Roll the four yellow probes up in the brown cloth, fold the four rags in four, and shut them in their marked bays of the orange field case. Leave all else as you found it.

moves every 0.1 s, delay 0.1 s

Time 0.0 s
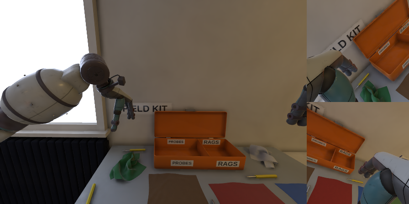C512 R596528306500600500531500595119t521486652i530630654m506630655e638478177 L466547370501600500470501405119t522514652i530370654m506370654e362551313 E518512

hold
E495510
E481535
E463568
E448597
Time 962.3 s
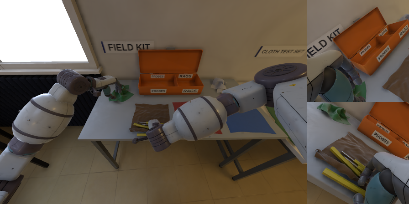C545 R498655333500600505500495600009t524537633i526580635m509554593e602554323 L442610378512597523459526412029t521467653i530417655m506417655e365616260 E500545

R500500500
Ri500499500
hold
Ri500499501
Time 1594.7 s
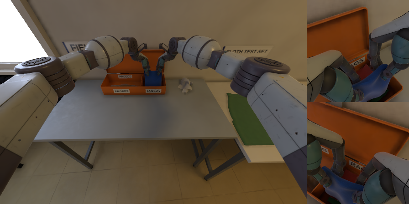C545 R508611441471592474482521596000t522550652i530570654m506571654e586551329 L488612441530592474483478404001t522451653i530430655m506430654e411551329 E500545

R501506499 L499506498t502484495i499511496m500505498
R501506499 L498506498t502481493i499512495m500506497
R501506499 L499506499500499500500t502479492i500514494m500507497
R501506500 L499506500t503478491i500515494
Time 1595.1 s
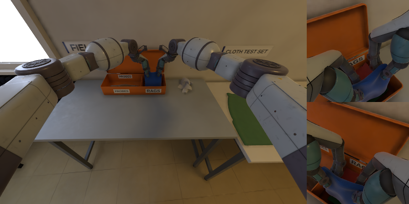C545 R508613440471592473482522596000t522550652i530570654m506571654e585553329 L488614440530592473483478404001t521451653i530430655m506430654e410553329 E500545

R502506501 L499506501
R501506502 L499506502
R501505502501500500500 L499506502
R501506502 L499506502
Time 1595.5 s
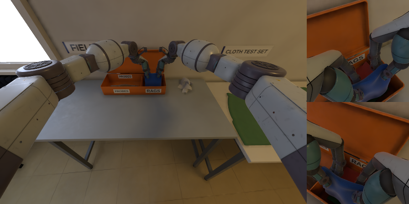C545 R508616440471592473482522596000t522550652i530570654m506571654e585554329 L488617440530592474484478404000t522450653i531430654m505430654e411554329 E500545

R502505502 L499505502
R502505503e498499501 L499505502501500501500
R501505503501500500500 L499506503
R501506503 L499506503501500500500
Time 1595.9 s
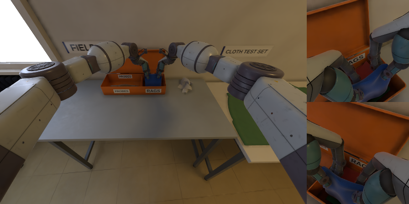C545 R508618441470592474482522596000t522550652i530570654m506571654e584555329 L488619441530592474484478404000t522450653i531430654m505430654e412555329 E500545

R501504504 L499505504
R501504504501500500500 L498505504501500500500
R501504504 L498505504
R501505504 L499504503501500500500e502499500
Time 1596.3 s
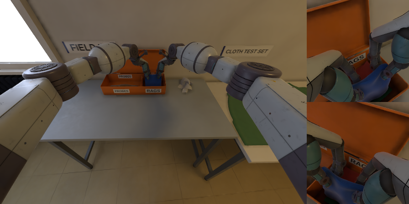C545 R508620443470592475482520596000t522550652i530570654m506571654e583556330 L488621442530592475484479404000t522450653i531430654m505430654e413556329 E500545

R501505504501501499500 L499504504501500500500
R501505504 L499504504502500500500
R501505504501500500500 L499506504
R502505505501500500500 L499505504
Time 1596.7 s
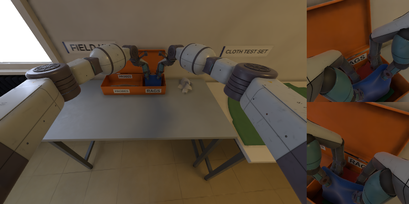C545 R508622444471593476482520596000t522550652i530570654m506571654e581557330 L488623444530592476484480403000t522450653i531430654m505430654e414557330 E500545

R501504505502500500500 L499504505501500500500
R501504504 L499504505
R501504504 L498504505502500500500
R501504505501500500500 L499503504
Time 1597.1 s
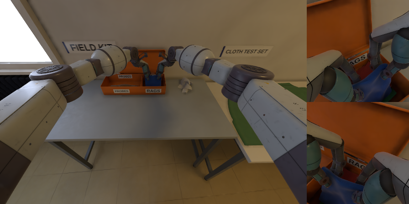C545 R508624446471593477482518597000t522550652i530570654m506571654e580558330 L488625446530593477484482403000t522450653i531430654m505430654e416558330 E500545

R501504505 L499504504
R502504505502500500500 L499505504501500501500
R502504504 L499505504
R501505504 L499505504502500500500
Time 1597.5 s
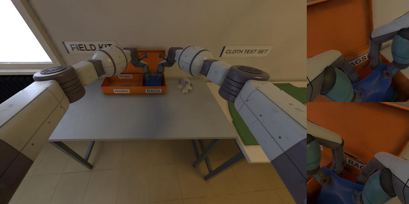C545 R508625448470593479482516597000t522550652i530570654m506571654e578559330 L488626447530593479484483403000t522450653i531430654m505430654e418559330 E500545

R501504504501501499500 L499504505
R501504504502500499500 L498505505502500500500
R501504505 L498504504
R501505505501500500500 L499504504
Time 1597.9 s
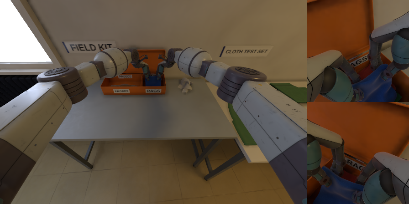C545 R508627449471594480482515597000t522550652i530570654m506571654e577560331 L488628449530593481484485402000t522450653i531430654m505430654e420560330 E500545

R501504505502501500500 L499504505501500500500
R502504505 L499504505502500500500
R502504504502500500500 L499504504
R502504504 L499504504502500500500
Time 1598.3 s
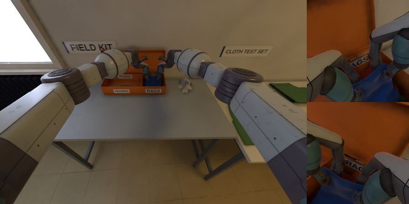C545 R508629451471594482482513598000t522550652i530570654m506571654e574561331 L488630451530594482484486402000t522450653i531430654m505430654e422562330 E500545

R501503505502500500500 L499504504502500500500
R501504505 L499504504
R501504505 L498504505502500500500
R501505504501500500500 L498505505
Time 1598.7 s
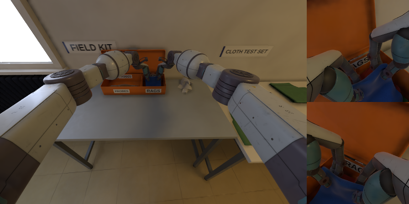C545 R508631453470594484482511598000t522550652i530570654m506571654e573563331 L488632452530594484484489402000t522450653i531430654m505430654e423563331 E500545

R501504504502500499500 L499505504502500500500
R502505504 L499504504
R502504504502500500500 L499504504502500501500
R502505504502500500500 L499504504
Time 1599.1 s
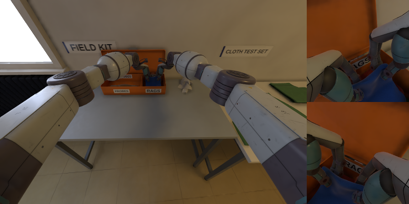C545 R508632455471595486482509598000t522550652i530570654m506571654e570564331 L488633454530594486484491402000t522450653i531430654m505430654e425564331 E500545

R502505505502501500500 L499505504502500500500
R501504505502501500500 L499504505502500500500
R501504504 L498505504502500500500
R501503504502500500500 L498504504
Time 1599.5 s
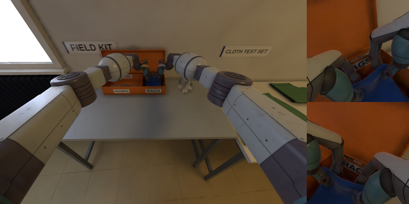C545 R508634456470595488482507598000t522550652i530570654m506571654e569565331 L488635456530595488484493402000t522450653i531430654m505430654e427565331 E500545

R501504504 L498504504502500500500
R502504504502500500500 L499504504
R502504504 L499504503
L499502502501500500500
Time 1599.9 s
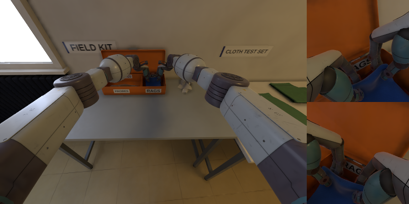C545 R508636458470595490482505598000t522550652i530570654m506571654e567566331 L488637458530595490484495401000t522450653i531430654m505430654e429566331 E500545

hold
hold
R501500500
R500500500 L500500500
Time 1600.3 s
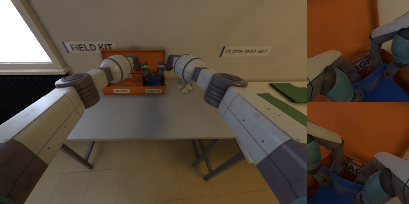C545 R508636458470595490482504598000t522550652i530570654m506571654e566567331 L488637458530595491484496401000t522450653i531430654m505430654e429567331 E500545

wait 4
R500500500 L500500500
hold
hold
hold
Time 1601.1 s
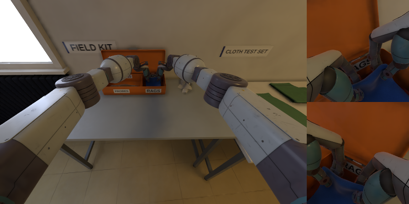C545 R508637458470595491482504598000t522550652i530570654m506571654e566567331 L488638458530595491484496401000t522450653i531430654m505430654e429567331 E500545

Rt501517493 Lt502479492
R501500500t501511496i500490496m500495498 L499500500t501487495i499510496m501504498
R501500500501500499500t499499500i500499499m500501500 L498500501501500500500t500499499i499503499m501500500
R501500501t499492501i500504500m500503500 Lt499507500i499497500m500496500
R501500501501500500500t499492502 Li500498500m500498500
R501500501501500500500t499490502i500507501m500506501 L500500501501500500500t499509501i500494501m500495501
R500500500501500500500t500496501i500503501m500503501 Lt500504500i500497500m500497500
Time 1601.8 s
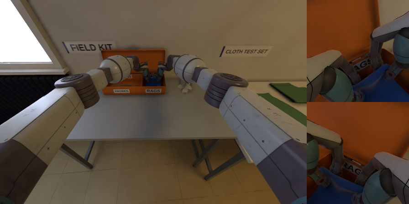C545 R508637459471595492482503598009t522544653i530573654m506573654e566567331 L487638458530595492484497401008t521456653i530428654m506427654e429567331 E500545

R500500500501500500500t500495500i500505500m500505500 L500500500501500500500t500505500i500495500m500495500
R500500500501500500500t500499500i500501500m500501500 L500499500501500500500t500501500i500499500m500498500
R500500500501500500500t500496500i500503500m500504500 Lt500504500i500496500m500496500
R500500500501500500500t500495500i500505500m500505500 L500500501501500500500t500506500i500494500m500494500
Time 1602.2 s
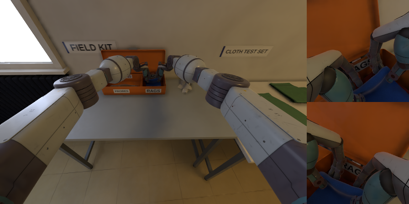C545 R508637459471595493482502598020t521538653i530578655m505578654e568567331 L487638459530595493484498401018t521462653i530423655m506423654e428567331 E500545

hold
hold
hold
hold
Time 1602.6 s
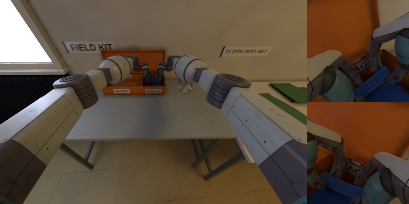C545 R508637459471595494482501598030t521533653i530583655m505583654e568567331 L487638459530595494484499401030t521467653i530417655m506417654e428567330 E500545

hold
R500498501 L500498500
R500497501i500499500 L500496501i500499500m500499500
R500495502501500500500t500499500i500501500m500501500 L500495502
R501495502 L500495501501500500500
R501494502i500501500 L500495501
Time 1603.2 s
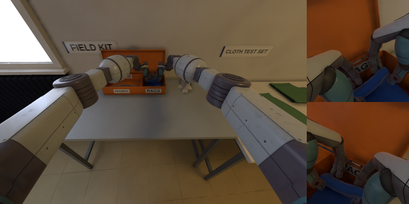C545 R508635460471596495482500598030t521533653i530584655m505584655e568566331 L487636460530595494484499401031t521467653i530416655m506416654e427567331 E500545

R500494501 L499494501
R499494501 L500494502t501501500
R500494501 L500494501
R500493502501500501500 L500494501501501500500
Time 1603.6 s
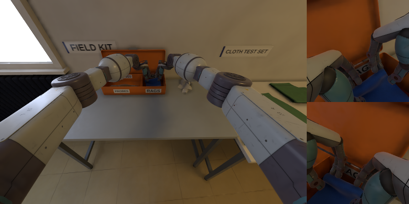C545 R509633460471596495482500598031t521532653i530584655m505584655e568565331 L487634460530595495484500401031t521468653i530416655m506416654e427566331 E500545

R500493502 L499494501
R500494501 L500494501
R499494501 L500494501
R500494501 L500494501
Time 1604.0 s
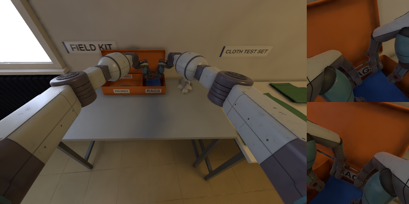C545 R508631461470595496482499598031t521532653i530584655m505584655e569565331 L487632460530595496483501401032t522468653i530416655m506416654e426565331 E500545

R500494500 L500494500
R500494499501500500500 L500493500501500500500
R500494499 L500494500
R500494500 L500494500
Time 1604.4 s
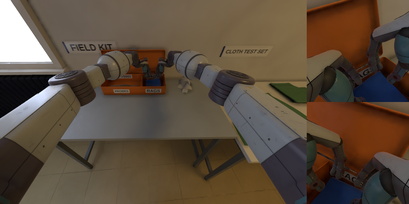C545 R508628461470595496482499598031t521532653i530584655m505584655e570564331 L487629460530595496483501401032t522468653i530416655m506416654e425564331 E500545

R500494500 L501494499
R501495500 L500494499
R501494499 L500495499
R501494499 L500494499
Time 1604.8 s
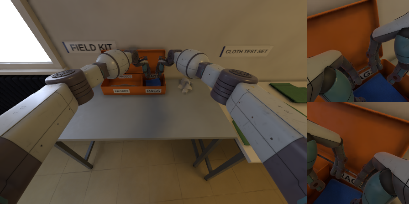C545 R508626461470595496482498598031t521532653i530584655m505584655e572563331 L487627460530595497483502401032t522468653i530416655m506416654e424563331 E500545

R500494499 L500494499
R499494499 L500494499501500500500
R499493499501500500500 L499494499
R500494498 L499494498
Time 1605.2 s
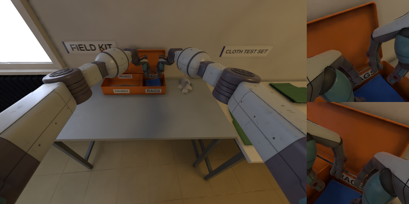C545 R509623460470595496482498598031t521532653i530584655m505584655e573561331 L487624460530595497483502401032t522468653i530416655m506416654e422562331 E500545

R500495497500500500500 L500494497499500500500
R501495496499500500500 L501495496
R501495497 L500495497e495493500
R500495497 L500496497
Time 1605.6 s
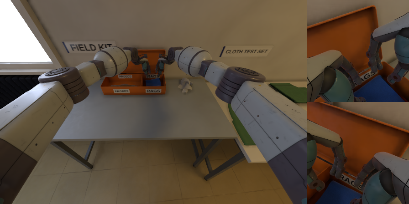C545 R509621459470595497482498598031t521532653i530584655m505584655e576560331 L487622459530595497483502401032t522468653i530416655m506416654e420560330 E500545

R499496496499500500500e505494500 L500495497
R499496496 L500496496499500500500
R500495496499500500500 L500495496
R500495496 L500495495499500500500
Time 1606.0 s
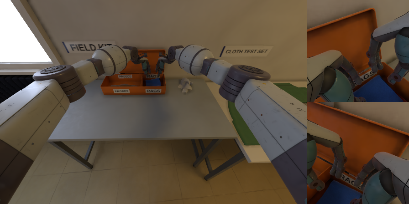C545 R509619458471595496482499598031t521532653i530584655m505584655e578558330 L487620458529595496483502401032t522468653i530416655m506416654e418558330 E500545

R501495496499500500500 L500496495
R500496495 L500496496499500500500
R500495496 L500495496499500500500
R500496496499500500500 L499495496
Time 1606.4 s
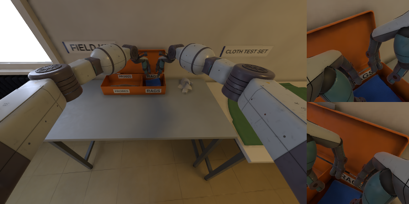C545 R509617456471595495483500598031t521532653i530584655m505584655e581557330 L487618455529595495483500401032t522468653i530416655m506416654e415557330 E500545

R499496496 L500495496499500500500
R500496496499500500500 L500496496
R500496496 L500496496499500500500
R501496496499500501500 L500497495499500500500
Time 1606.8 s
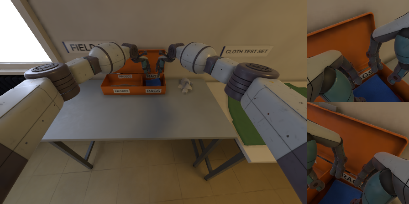C545 R509616454471595494483501598031t521532653i530584655m505584655e583556330 L487616454529595495484499401032t522468653i530416655m506416654e414556329 E500545

R500496495 L500496495
R501497495499500500500 L499497495499500500500
R500497494 L498497495
R501498495499500500500 L499498495499500500500
